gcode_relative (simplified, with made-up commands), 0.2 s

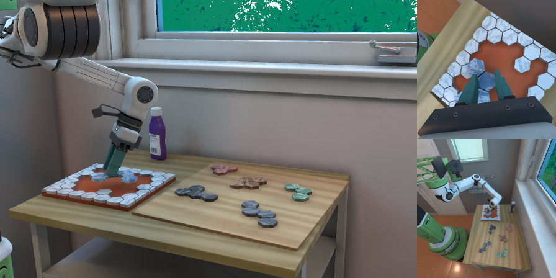R 689 97 62, -25 36 -90, 83 56 -1, 37. Base. Camera -498 -452 496, 94 22 -27, 22 -98 -2

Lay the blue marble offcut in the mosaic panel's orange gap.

G91 G1 X7.4 Y9.8 Z-4.5 A0.0 B0.0 C-7.8 S25.2
